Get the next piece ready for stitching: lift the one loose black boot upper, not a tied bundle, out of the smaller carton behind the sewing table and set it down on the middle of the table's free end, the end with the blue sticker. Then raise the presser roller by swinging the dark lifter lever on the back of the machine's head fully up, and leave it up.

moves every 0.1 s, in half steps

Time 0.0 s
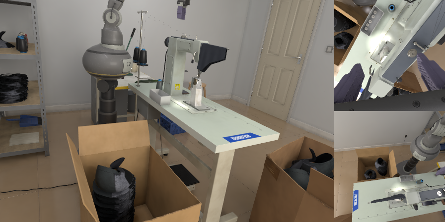C520 R526488664500600500528500596094e444410659

hold
R497504495
R490510486498500498496
R478524469497502495500
R463538448495504493500
R450556426493506493500
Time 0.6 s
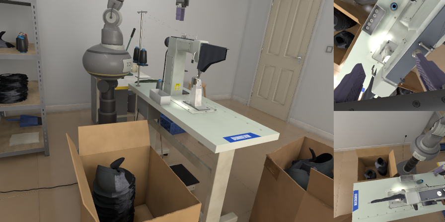C520 R524491661502600499528501596090e441410658

R439568408493506491496
R432578399492506489500
R426580394492506489500
R425582392490506488500
R425582392490508488495
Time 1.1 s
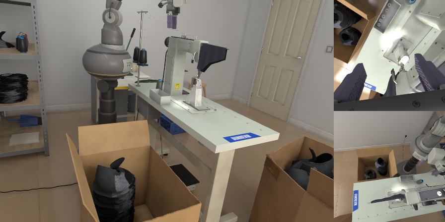C520 R511506642509599494533503594086e432407655

R425584392490508488500
R425584392490508488500
R425584392490506488500
R425582392490506488496
R425582392490506488500
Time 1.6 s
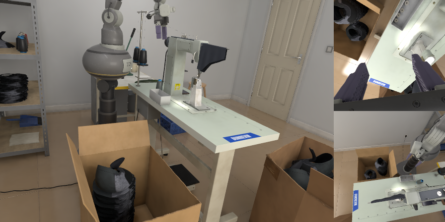C520 R497522621516598487537506593077e430407652

R425582392488508488500
R427580392488508488500
R430578397490508488500
R432574401490508488496
R435570406491506491500
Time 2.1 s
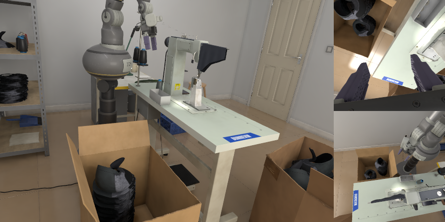C520 R483538601523595480542509590073e437410641

R438568410491506491500
R437570408491506491500
R433574403492508489496e461552353
R428578397490508486500
R427580392490508486500
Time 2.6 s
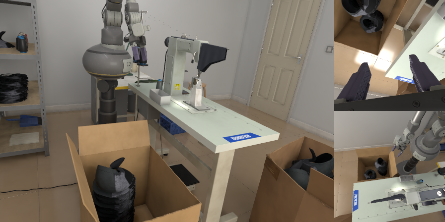C520 R471552582528592473547511588069e433418615

R425582392490508486500
R425582392490508488495
R425582392490508488500
R423582392490508488500
R423584392490506488500
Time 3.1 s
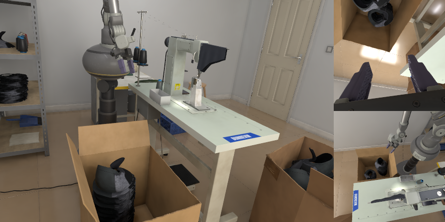C520 R457568561535587466552512585064e418435590

R423584392490506488496
R423584392490508488500e386610435
R423584392490508488500e384614449
R423584392490508488500e382618461
R423584392490508488500e385620473
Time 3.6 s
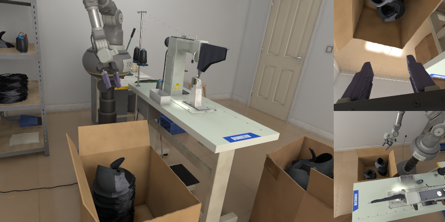C520 R442585540540582459557513581060e397456577

R426586396490508488500e394626481
R431592405492506489497e403632488
R442594423493506491497e422630493
R458594441493504493497e440624497
R473582464496504497497
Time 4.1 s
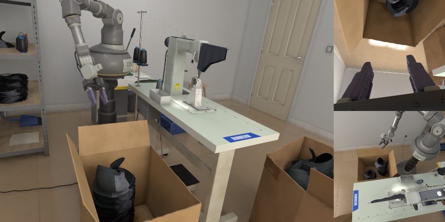C520 R430602522544577453561513578057e378481575

R485566480
R493544491
R498526498500500500500
hold
hold
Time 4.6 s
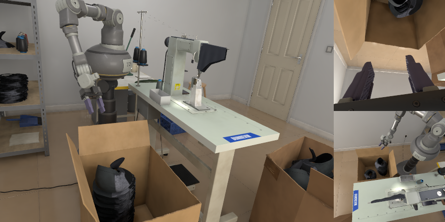C520 R428611519544576452562513578057e376491574

hold
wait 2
R500506500
R500516500e500516500
R500528502e502528500
R500542502e500542500
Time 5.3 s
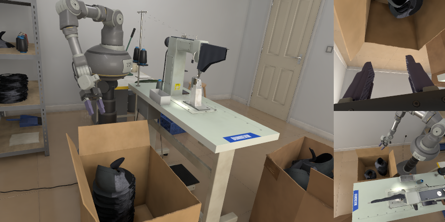C520 R428613519544576452562513578057e376493574

R500552500e500552500
R500564500e502564498
R500568500e502568498
R500568500e500566500
R500562500e500562500
